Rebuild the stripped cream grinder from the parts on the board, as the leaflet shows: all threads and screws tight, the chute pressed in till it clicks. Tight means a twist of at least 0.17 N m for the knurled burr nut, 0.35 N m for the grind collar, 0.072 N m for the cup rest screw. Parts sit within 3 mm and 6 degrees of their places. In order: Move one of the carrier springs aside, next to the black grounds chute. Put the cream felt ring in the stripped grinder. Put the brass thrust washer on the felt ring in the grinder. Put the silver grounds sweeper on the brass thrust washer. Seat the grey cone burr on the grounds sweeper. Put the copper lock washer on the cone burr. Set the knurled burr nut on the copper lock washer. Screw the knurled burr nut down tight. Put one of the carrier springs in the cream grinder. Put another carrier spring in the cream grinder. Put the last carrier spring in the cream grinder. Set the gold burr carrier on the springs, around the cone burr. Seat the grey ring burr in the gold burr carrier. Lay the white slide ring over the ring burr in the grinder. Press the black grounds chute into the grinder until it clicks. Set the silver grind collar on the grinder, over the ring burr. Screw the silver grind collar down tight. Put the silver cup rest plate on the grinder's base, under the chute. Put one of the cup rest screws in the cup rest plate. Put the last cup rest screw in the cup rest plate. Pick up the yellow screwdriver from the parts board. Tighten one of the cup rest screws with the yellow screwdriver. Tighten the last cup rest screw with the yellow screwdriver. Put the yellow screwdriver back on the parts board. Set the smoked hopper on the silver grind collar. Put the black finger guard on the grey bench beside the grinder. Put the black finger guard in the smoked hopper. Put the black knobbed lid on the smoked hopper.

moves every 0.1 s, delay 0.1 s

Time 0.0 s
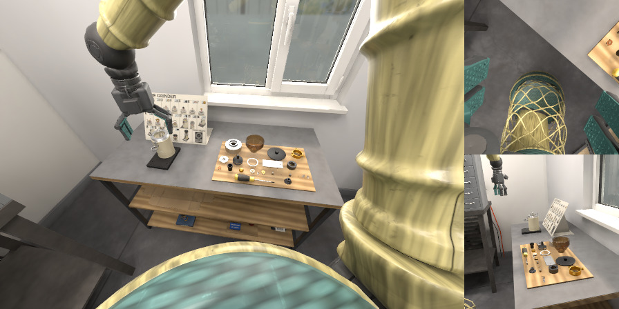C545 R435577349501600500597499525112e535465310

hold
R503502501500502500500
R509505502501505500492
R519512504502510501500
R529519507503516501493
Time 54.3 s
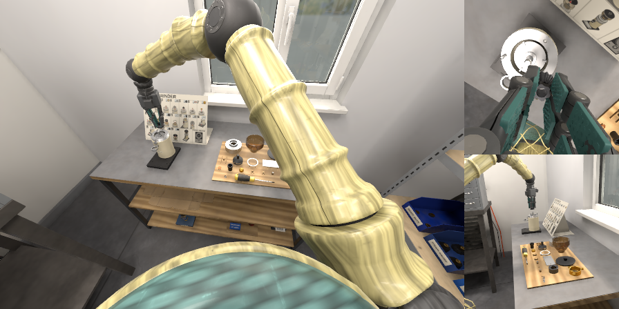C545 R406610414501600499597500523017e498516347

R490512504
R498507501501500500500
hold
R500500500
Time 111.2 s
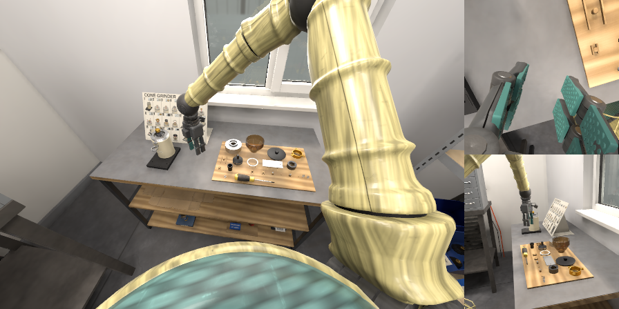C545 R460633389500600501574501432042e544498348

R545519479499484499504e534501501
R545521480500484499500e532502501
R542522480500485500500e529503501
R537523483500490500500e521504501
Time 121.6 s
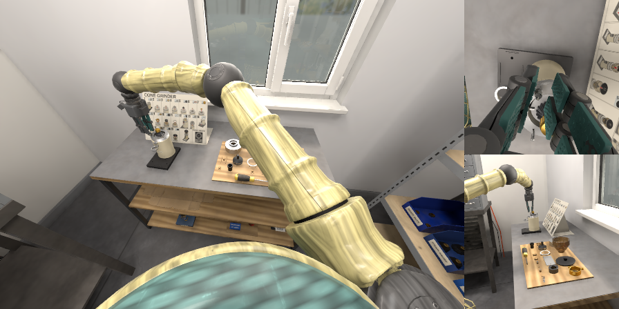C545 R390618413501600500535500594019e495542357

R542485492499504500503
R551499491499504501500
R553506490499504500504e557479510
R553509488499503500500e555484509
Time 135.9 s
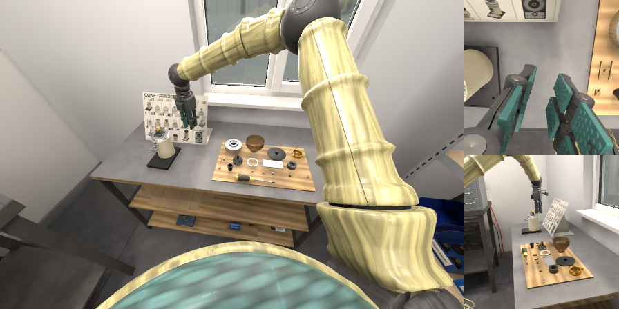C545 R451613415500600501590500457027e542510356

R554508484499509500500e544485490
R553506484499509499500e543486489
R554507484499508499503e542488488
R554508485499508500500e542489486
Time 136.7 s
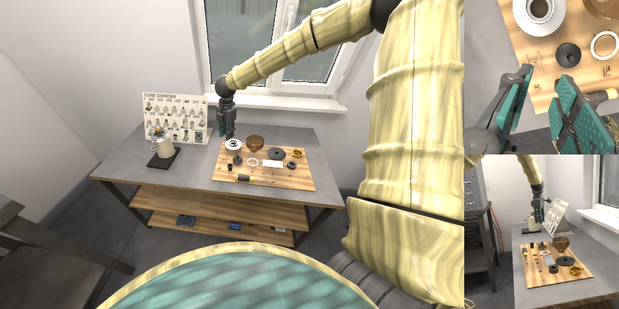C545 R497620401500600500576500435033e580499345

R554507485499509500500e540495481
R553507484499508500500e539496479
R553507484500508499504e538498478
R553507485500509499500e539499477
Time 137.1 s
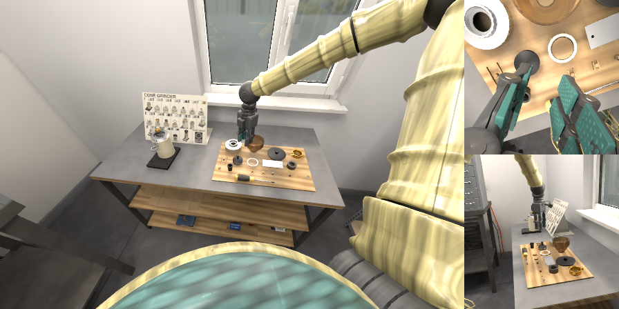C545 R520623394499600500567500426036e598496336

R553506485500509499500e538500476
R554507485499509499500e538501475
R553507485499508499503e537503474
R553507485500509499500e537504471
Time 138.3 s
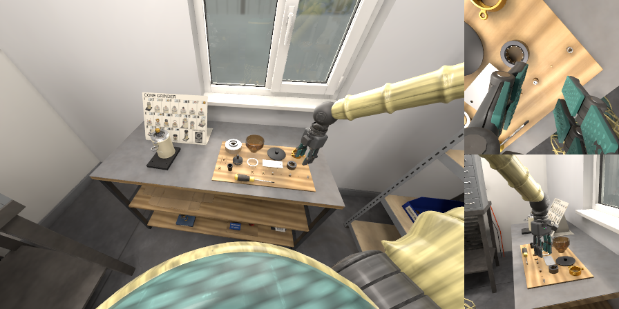C545 R591636373498600500532501405043e644502296

R530530492500503498503e467474517
R521535494e471487526
R515531496e484500524
R510523498
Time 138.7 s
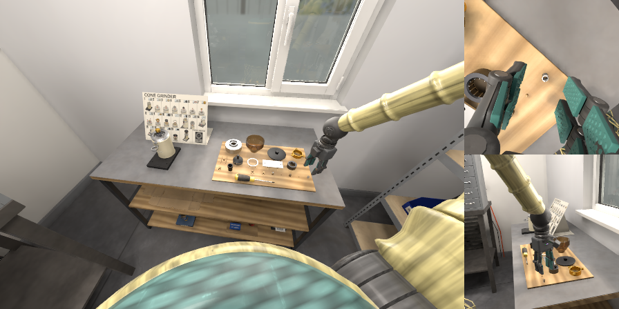C545 R602650370500600500530500404046e636496305

R505513499
R501505499
hold
hold
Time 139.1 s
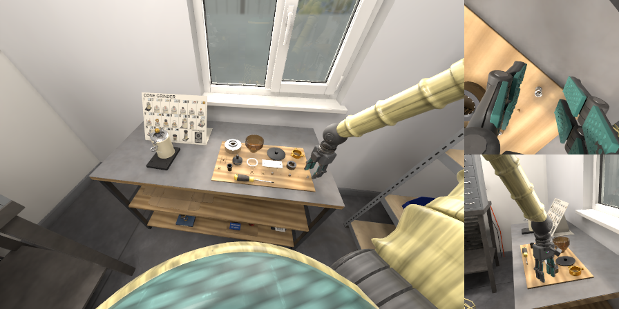C545 R603653370500600500530500404046e634498307

hold
R501506500500501500479
R501512500500501500477
R499514500500500500500
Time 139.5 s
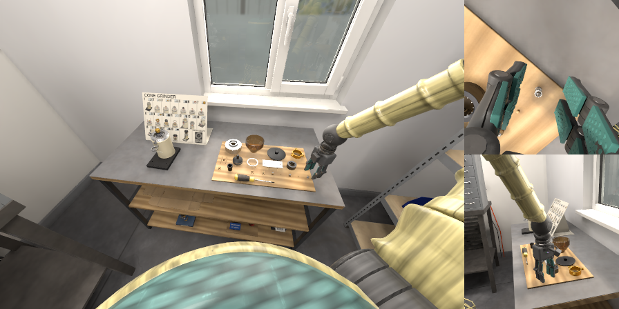C545 R603656370500600500529500404032e633498309

R499514499e501509509
R500510499e502508506
R500506499e500504504
R499502500e499501502
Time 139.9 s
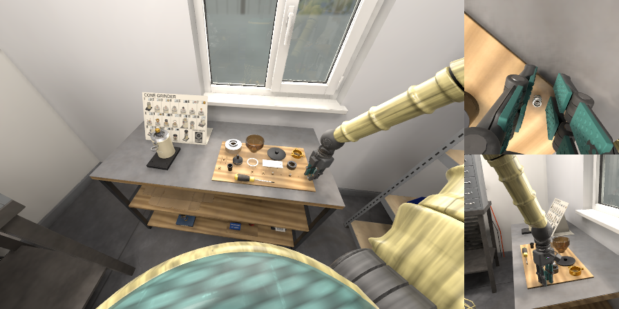C545 R603661370500600500529500404023e633501312

R499500500e500501501
hold
R500500500500500500486
R500500500
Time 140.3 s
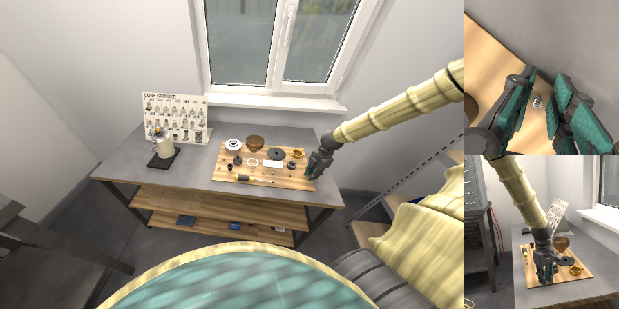C545 R603661370500600500529500404023e634501312

hold
hold
R500498499
R500495499
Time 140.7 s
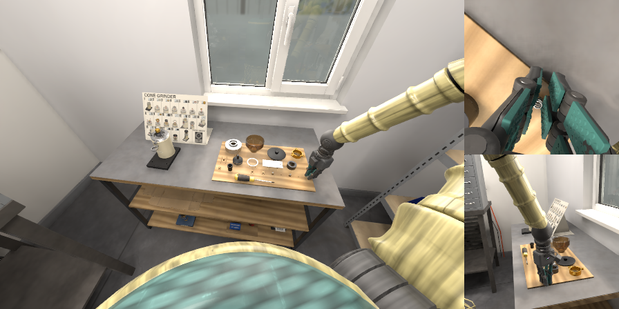C545 R604661370500600500529500404011e634501312

R499490500
R499484500
R499483499
R499487499
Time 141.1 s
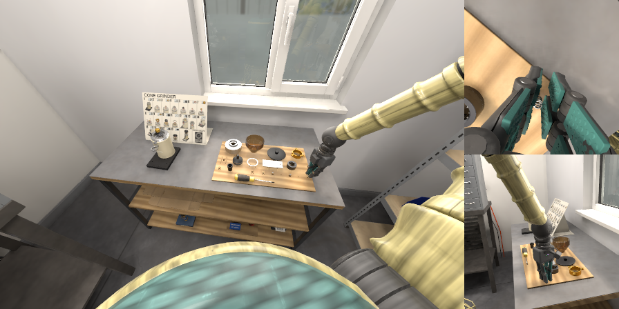C545 R604656370500600500529500404011e634499310

R499493500
hold
R500499500
hold
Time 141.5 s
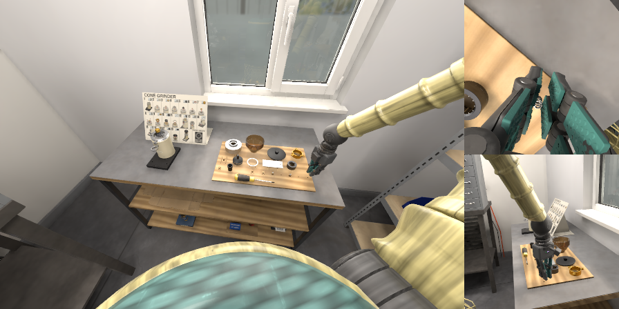C545 R603653370500600500529500404011e634497307

hold
hold
R497494501e503499495
R493486501
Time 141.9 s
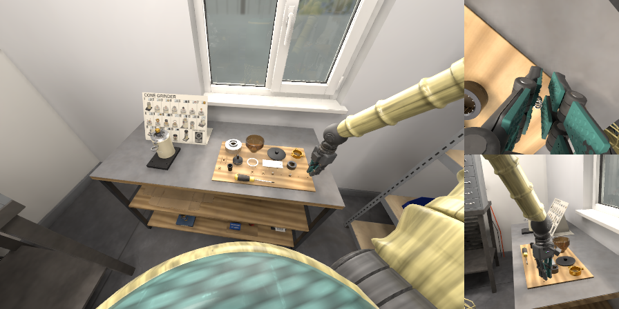C545 R603653370500600500529500404011e634497307

R484475502
R474467504e490484491
R462469508500501500500e484484499
R453476509500502500500e475485510
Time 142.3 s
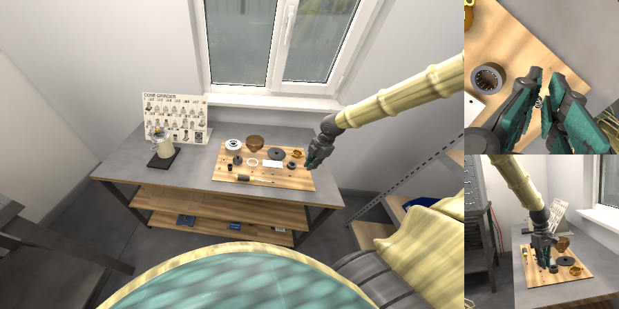C545 R595642372500600500529500404011e632492303

R448484510499503500500e469487518
R446488511e468490521
R446489511500502501500e467491521
R446489510500503501500e466491520
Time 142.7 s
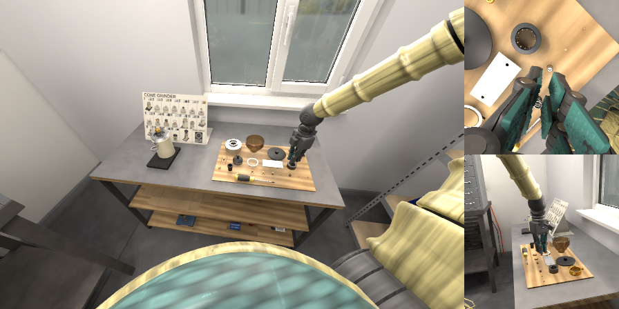C545 R573635376501600500526500403011e618486310

R445489510500503501500e465493519
R445490511500503501500e465494518
R445489511500503501500e465495518
R446489511500503501500e465496516
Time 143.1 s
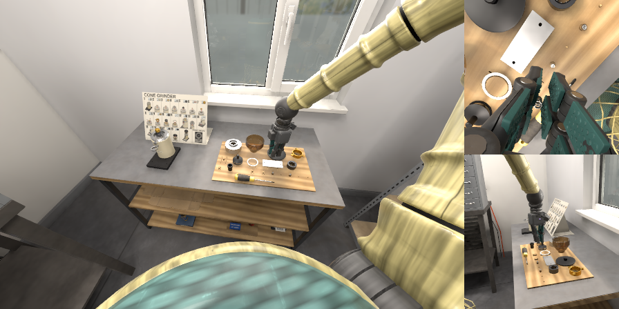C545 R549630381501600500521499402011e602482319

R446489511e465497515
R445490511500502501500e464498514
R445489511501503501500e464499513
R446490511501503500500e464500512
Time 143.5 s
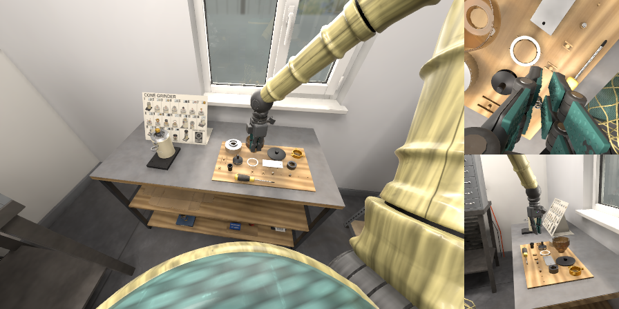C545 R523625386501600500517500401011e581480327

R446489511500503501500
R446490511500503501500
R446489511e463502510
R446489511500502500500e465504510
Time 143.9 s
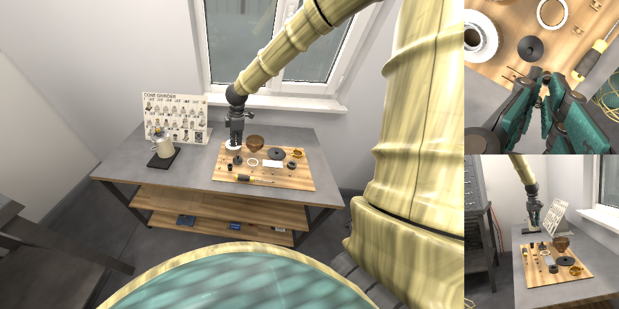C545 R503621391501600500513500401011e568480330

R446489511500503501500e465505509
R447490511500503501500e464506508
R447490510500502501500e463507507
R445489510500502501500e463508506
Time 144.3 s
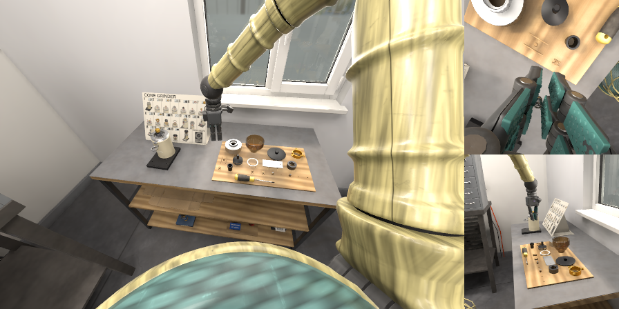C545 R479617396501600499510499400011e552482334

R446489511500503500500e463510506
R446490511501503500500e462511505
R446491511501503501500e462512505
R446491511500503501500e461514505
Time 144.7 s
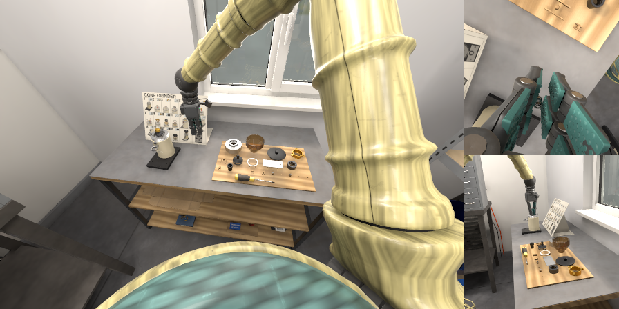C545 R456612401501600500506499400011e535487337

R446493510500502500500e461517505
R445495511501502500500e460520504
R446497511501502500500e459522504
R448500511500502501500e460525504
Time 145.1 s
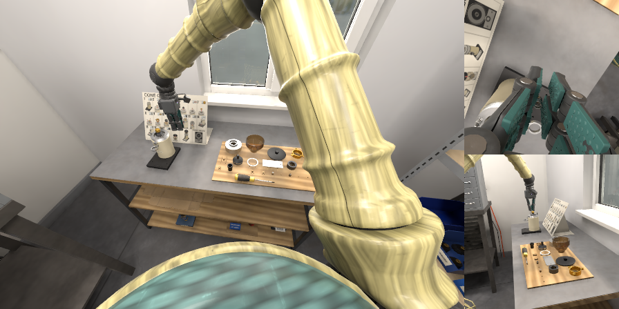C545 R432609406501600499502499400011e518494339

R455507509500502501500e465526505
R465514507501502501500e471525506
R480517504
R493515502
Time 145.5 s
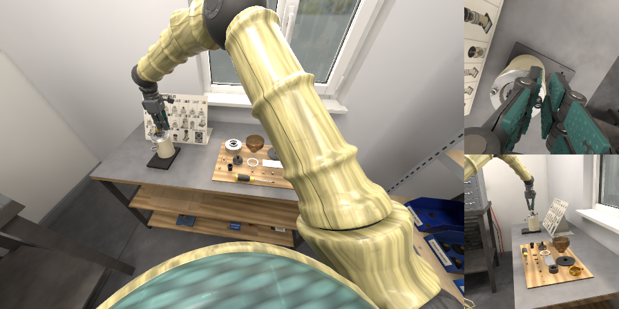C545 R414613409501600499499499400011e502505342

R499508501
R501503500500500500500
hold
hold
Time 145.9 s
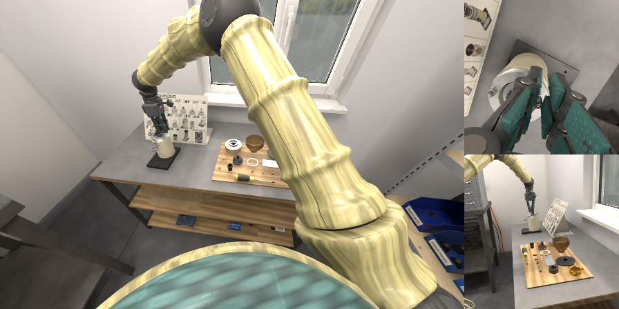C545 R413616409501600499499499400011e500508343

R501502499
R501505499
R500507499
R500507500
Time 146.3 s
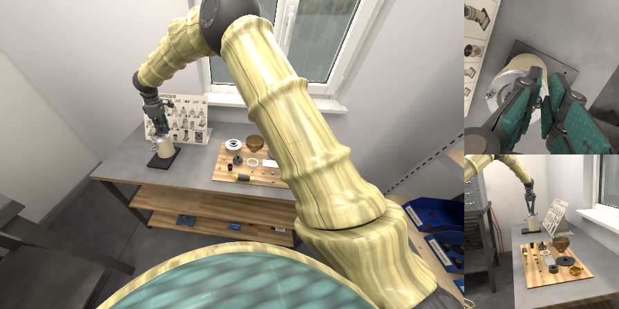C545 R414618409501600499499499400011e500508343

R500508500
R500510500
R500510500
R500509500
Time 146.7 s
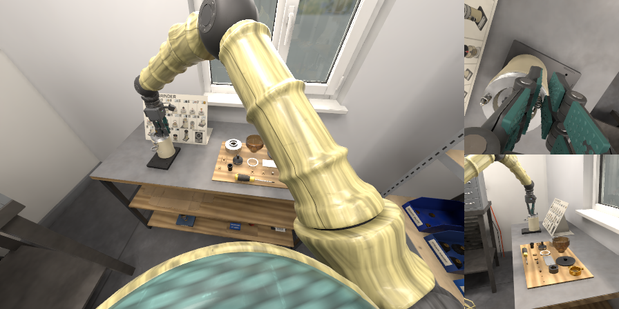C545 R414622409501600499499499400011e499511344

hold
hold
hold
R500500500500500500507
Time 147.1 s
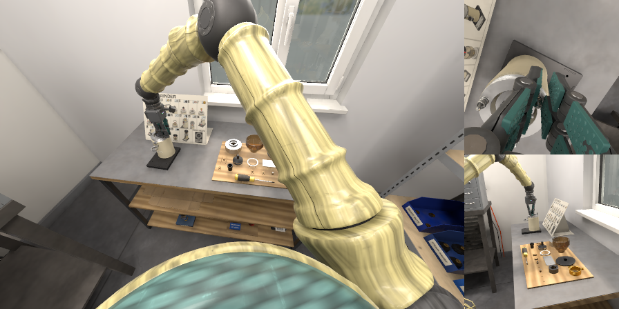C545 R414624409501600499499499400011e498511344

hold
hold
R500499500
R500496500
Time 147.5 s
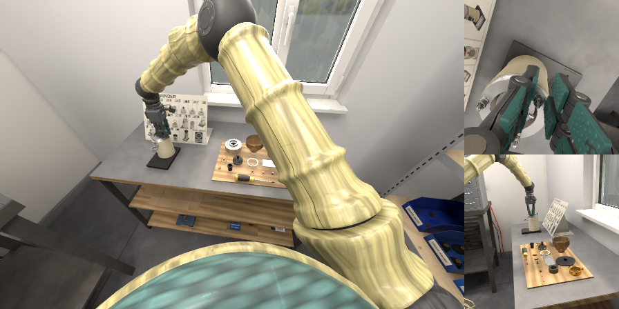C545 R414624409501600499499499400019e498511344

R500490500
R502480500e507490497
R505467499e511484495
R517467500500497500505e520479495
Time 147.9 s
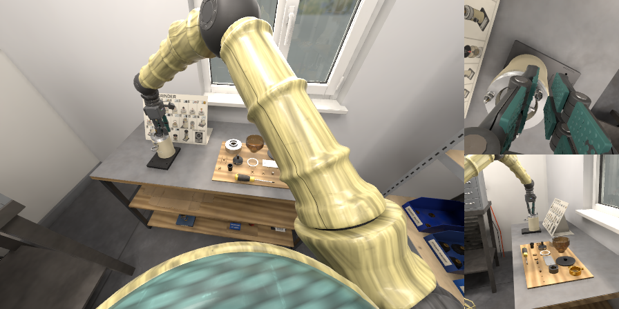C545 R415615409501600500499500400019e501507342

R534478500500492500500e532478499
R548492502500488500505e542481503
R554502502500487500500e545485506
R554507502500488499503e544488506
